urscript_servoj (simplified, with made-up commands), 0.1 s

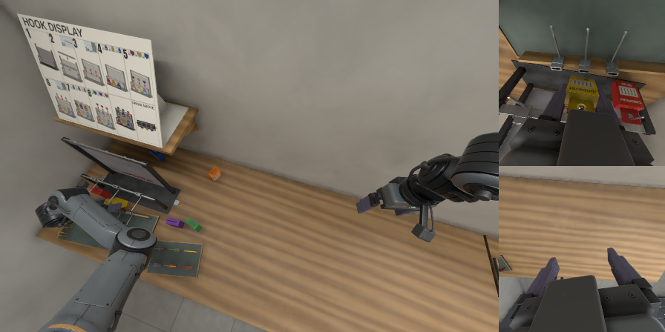R joints -34 127 24 125 -60 16 148, 391 -349 366, 0 0 -100, 0 -100 0, 94. L joints 35 6 70 72 59 -84 39, 419 603 104, 43 -11 -90, 25 97 0, 55. Torso joints 572. Head 4 62. Camera 224 4 886, 47 3 -88, 7 -100 0
right: servoj([-0.5910, 2.2230, 0.4239, 2.1802, -1.0450, 0.2814, 2.5841])
right: rq_move(0)
left: servoj([0.6153, 0.1043, 1.2189, 1.2585, 1.0292, -1.4694, 0.6842])
left: rq_move(107)
set_torso([0.572])
set_head([0.0678, 1.0805])

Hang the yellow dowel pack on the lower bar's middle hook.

right: servoj([-0.5912, 2.2235, 0.4242, 2.1791, -1.0448, 0.2819, 2.5835])
left: servoj([0.6267, 0.1045, 1.2157, 1.2397, 1.0269, -1.4493, 0.6938])
left: rq_move(113)
